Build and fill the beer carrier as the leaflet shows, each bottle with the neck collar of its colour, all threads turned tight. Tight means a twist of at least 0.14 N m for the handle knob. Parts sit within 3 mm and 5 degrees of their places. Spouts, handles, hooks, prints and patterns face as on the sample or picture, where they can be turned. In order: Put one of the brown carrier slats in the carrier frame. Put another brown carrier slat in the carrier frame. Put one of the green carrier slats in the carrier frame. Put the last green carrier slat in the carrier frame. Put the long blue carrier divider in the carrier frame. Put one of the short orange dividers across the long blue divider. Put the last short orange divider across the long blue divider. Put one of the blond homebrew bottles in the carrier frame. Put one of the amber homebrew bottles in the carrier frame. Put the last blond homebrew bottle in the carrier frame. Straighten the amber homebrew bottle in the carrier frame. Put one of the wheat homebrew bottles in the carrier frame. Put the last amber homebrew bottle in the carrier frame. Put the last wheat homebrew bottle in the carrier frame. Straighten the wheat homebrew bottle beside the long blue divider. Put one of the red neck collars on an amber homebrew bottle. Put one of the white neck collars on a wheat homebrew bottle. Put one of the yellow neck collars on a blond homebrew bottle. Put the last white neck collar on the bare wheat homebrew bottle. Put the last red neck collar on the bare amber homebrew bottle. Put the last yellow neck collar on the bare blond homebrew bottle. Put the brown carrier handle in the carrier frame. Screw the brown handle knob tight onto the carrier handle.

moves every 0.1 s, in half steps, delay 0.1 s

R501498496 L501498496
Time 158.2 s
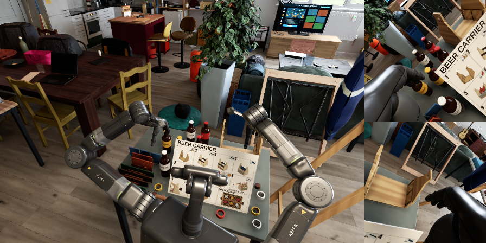C536 R579661438499600500556500583096t515488623i521606624m504606625r487607622l472604602e604644355 L475668448500600500444500417096t515512623i521394624m504394625r487393622l472396602e397660408

R501492496 L501492496
R499478494e494486497 L499480494e496480489
R497462492502500498500e493470495 L499464494502500500500e493458481
R497448492e489458492 L499450492e491442476
R499444494e484454496 L499444494e495436477
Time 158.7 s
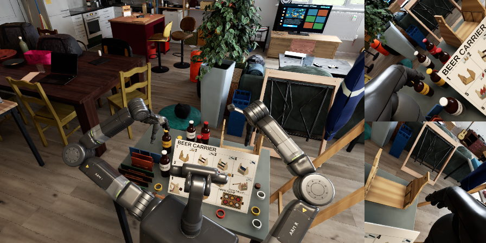C536 R579657437500600500556500583096t515488623i521606624m504606625r487607622l472604602e603641354 L475665448500600500444500417096t515512623i521394624m504394625r487393622l472396602e397656406

R500448498e482454495 L500446498500500498500e497438481
R502458500e486458496 L502456500e496444485
R502460500e491460495 L502458500e496446487
R502458498e491460495 L502458498e497446490
R502456498e488458496 L502454498e499446490
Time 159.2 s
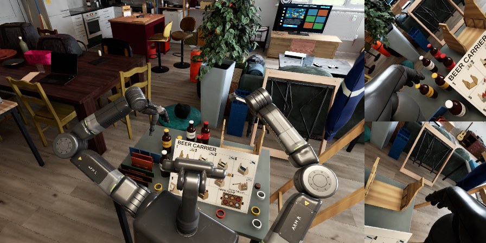C536 R579643437500600500556500583096t515488623i521606624m504606625r487607622l472604602e599629353 L474651448501600500444501417096t515512623i521394624m504394625r487393622l472396602e396639401

R504458499e490460497 L502458498e499448492
R502460500e490458497 L502458498e499448492
R502460500e490458499 L502460500500500502500e499448494
R502460500500500502500e492460499 L502458500e501448494
R504464501e494462499 L504462501e499452496
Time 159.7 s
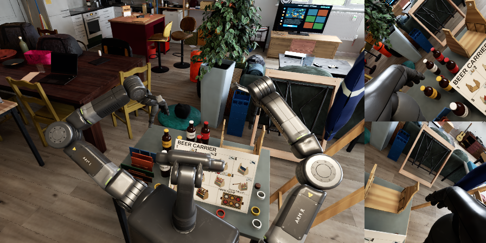C536 R579632437500600501556499583096t515488623i521606624m504606625r487607622l472604602e597618352 L474640448500600500444500417096t515512623i521394624m504394625r487393622l472396602e395625398

R504474501e498466498 L504472501e496462497
Re500482500 Le496480501
hold
R502500498 L502498498
R502496498500500500500 L502494498500500500500
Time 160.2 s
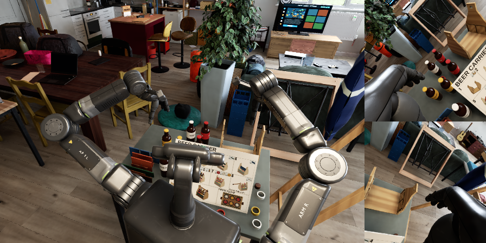C536 R579628438499600500556500583096t515488623i521606624m504606625r487607622l472604602e597612351 L475636448500600500444500417096t515512623i521394624m504394625r487393622l472396602e395617398

R503496496
hold
hold
Li501500500m501500500r500516501l500505502
Li502500500r500543492l502529507
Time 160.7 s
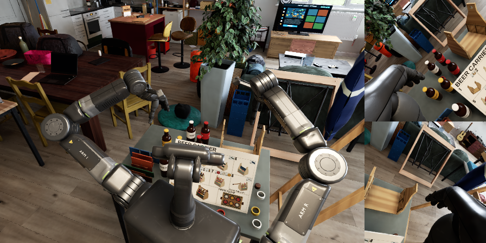C536 R579628438499600500556500583096t515488623i521606624m504606625r487607622l472604602e597612351 L475635448500600500444500417096t515512623i521394624m504394625r487393622l472396602e395617398

Lm502500500r502563465l506558492
Li502500500r503549448l507559464
Lr503524456l505535455
Lr501504479l502509465
Ll500499486
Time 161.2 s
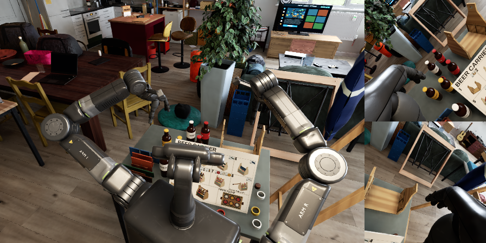C536 R579628438499600500556500583096t515488623i521606624m504606625r487607622l472604602e597612351 L475635448500600500444500417096t515512623i524395624m506394625r490460572l479462569e395617398

Lr500499496l500499494
Ll500500498
Ri501500500m501500500r500484501l500495502
Ri502500500r500456492l502471507 Lr500500499
Rm502500500r502437465l506442492
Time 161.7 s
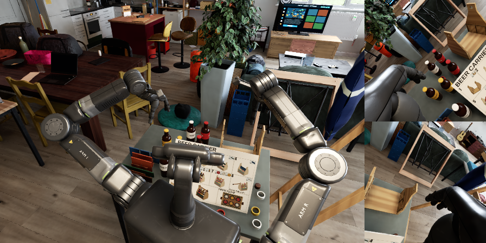C536 R579628438499600500556500583096t515488623i522605624m504606625r487598623l472601604e597612351 L475635448500600500444500417096t515512623i524395624m506394625r490459567l479461560e395617398

Ri502500500r503451448l507441464
Rr502477456l505465455
Rl501491465
Rr500500495l500500488
Rr500500498l501500498
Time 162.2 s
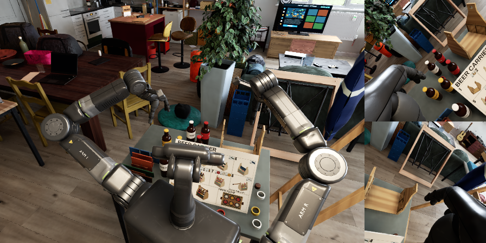C536 R579628438499600500556500583096t515488623i524605624m506606625r490540570l478539563e597612351 L475635448500600500444500417096t515512623i524395624m506394625r490460566l479461560e395617398

Rr500500498l501500498 B499502499
B497506498
Rr500500498 B494510496
Rl500500499 B491515494
Rr500501499 B489520492
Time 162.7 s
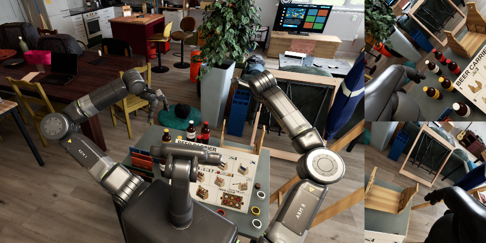C536 R578628437499600500557500582096t515488623i524605624m506606625r490540567l479539561e594612351 L473635449500600500443500418096t515512623i524395624m506394625r490460566l479461560e393617399

B487526490
B484530488
B481533486
B479538485
B478542484
